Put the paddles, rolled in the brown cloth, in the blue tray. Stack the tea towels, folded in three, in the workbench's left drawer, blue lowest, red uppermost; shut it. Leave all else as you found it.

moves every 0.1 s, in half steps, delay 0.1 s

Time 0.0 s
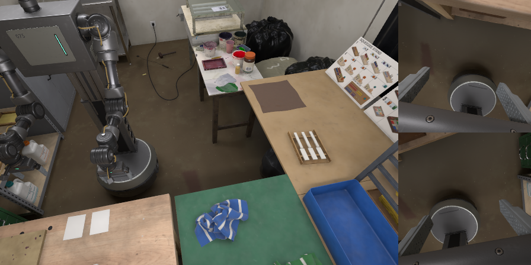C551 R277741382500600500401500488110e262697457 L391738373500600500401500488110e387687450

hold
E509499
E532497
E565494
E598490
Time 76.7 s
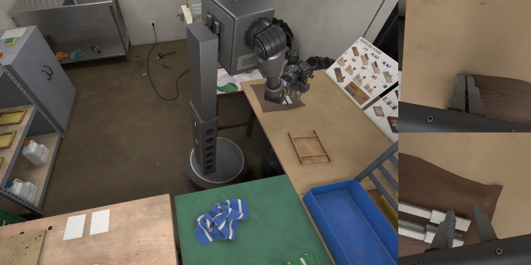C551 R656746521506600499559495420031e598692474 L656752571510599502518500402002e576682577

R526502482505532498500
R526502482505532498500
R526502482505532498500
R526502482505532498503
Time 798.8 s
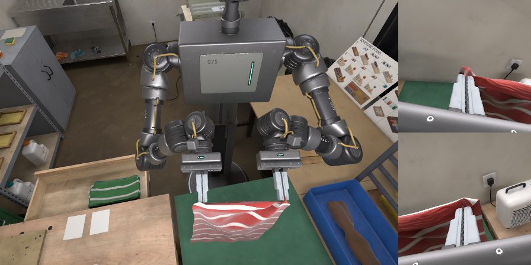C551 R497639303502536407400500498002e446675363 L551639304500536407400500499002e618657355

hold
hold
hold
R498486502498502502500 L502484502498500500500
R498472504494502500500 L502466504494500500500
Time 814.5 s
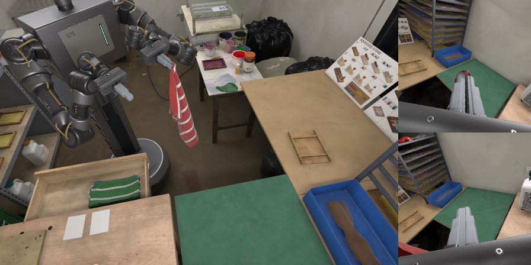C551 R435624394574527438436500423000e365669392 L470621436574527438436500423002e478650511

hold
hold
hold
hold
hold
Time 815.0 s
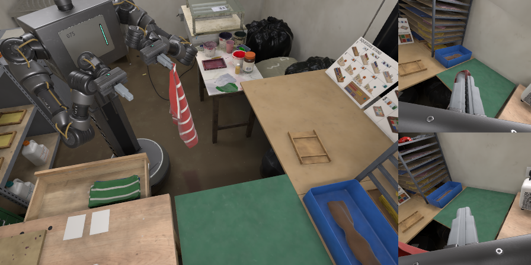C551 R435624394574527438436500423000e365669392 L470621436574527438436500423002e478650511

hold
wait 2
R496506498501500502510 L497498500
R477534488508500509509 L494496492
R457562476513500515515 L490496482
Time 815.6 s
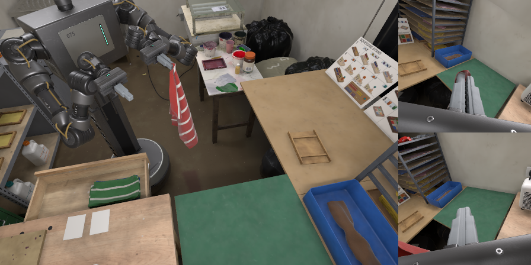C551 R434625394574527438436500423000e365670392 L470621436574527438436500423002e478650511

R444576471515500518500 L488494479
R442580468517500520514 L486494477
R443578469517500520500 L488494479
R444578471515500521508 L490494482
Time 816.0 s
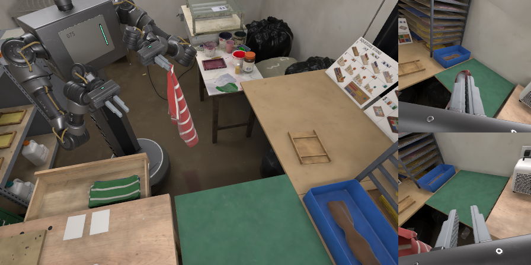C551 R424640388570544443436500423022e351682397 L467620432574527438436500423002e476649506

R446580472516500523500 L490494482
R447580474517502520506 L489494481
R453584484517502520500 L488494479
R462588498515500521506 L488494479
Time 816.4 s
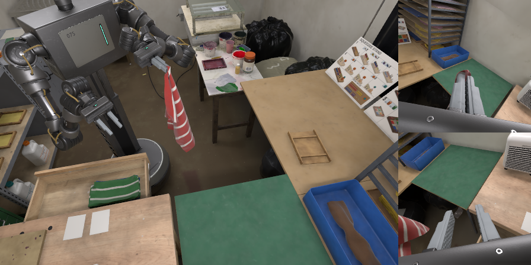C551 R412658382562561450437500423036e337690404 L465619427574527438436500423002e475647502

R465590505515500521500 L491494479
R465592505518502522506 L491496479
R468592506518502522500e456514529 L490496482
R471584506515500518500e452504501 L492494484
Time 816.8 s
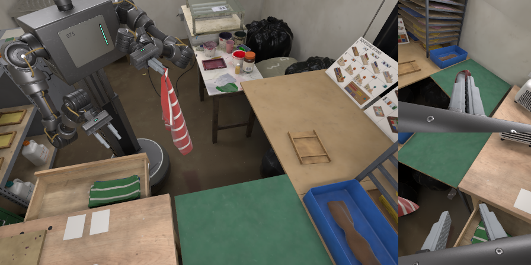C551 R403680383549577460436500423048e324696413 L463617422574527438436500423002e473644496

R480550504509500511500e459490466 L493496488
R492518499504500505500e474480446
Re484474443
R501500502501500502506e486474446
